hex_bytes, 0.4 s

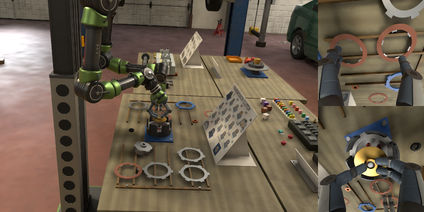R 39 729 1532, 7 100 -3, -97 7 24, 16, tips 0 -17 128, 12 16 131, -12 17 130. L 48 759 1804, 0 100 0, 14 0 99, 126, tips 0 76 145, 12 -74 147, -12 -74 146. Base. Camera 1650, 2 40 92, 100 -5 0

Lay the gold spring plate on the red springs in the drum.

7FD81B9A57FB8067FEFC4800800800800800800800800800800800800800800800000800800800800800800800800800800800800
